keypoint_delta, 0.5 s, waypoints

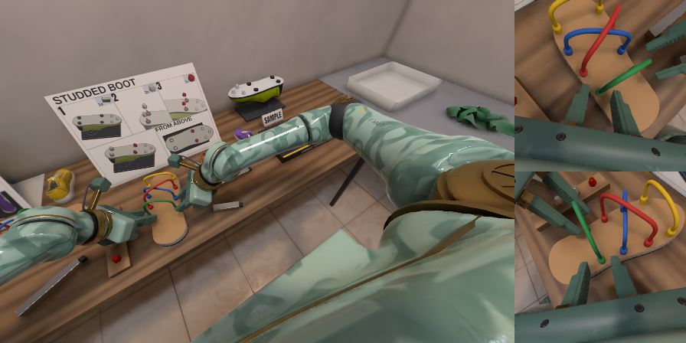R -217 460 249, -69 72 -11, -16 -1 99, 30. L -306 468 208, 19 83 52, 94 0 -33, 31. Base. Camera 1328, 0 79 62, 100 0 0

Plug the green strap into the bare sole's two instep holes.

R527436504499499501499499501 L492432480501500499501500499 B500500500
